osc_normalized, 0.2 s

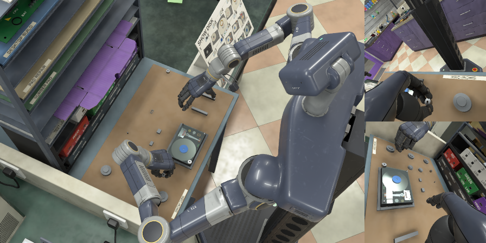R 398 -151 985, 0 0 -100, 64 76 0, 96, tips 15 -18 120, 21 111 122, 4 112 122, -12 113 119, -28 108 99. L 393 164 956, -1 1 -100, 75 66 0, 7, tips 15 -35 124, 24 -57 126, 6 -56 125, -10 -42 59, -22 -40 54. Base. Camera 129 654 2359, 18 -45 -88, -91 -42 3

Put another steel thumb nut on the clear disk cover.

[0.000, 0.000, 0.000, 0.000, 0.000, 0.000, -1.00, 0.000, 0.000, 0.000, 0.000, 0.000, 0.000, 0.000, 0.000, 0.000, 0.000, 0.000, 0.000, 0.000, 0.000, 0.000, 0.048, -0.157, -0.002, 0.007, -0.007, 0.451, 1.00, 0.000, 0.000, 0.000, 0.000, 0.000, 0.000, 0.000, 0.000, 0.000, 0.000, 0.000, 0.000, 0.000, 0.000, 0.000, 0.000, 0.000, 0.000]
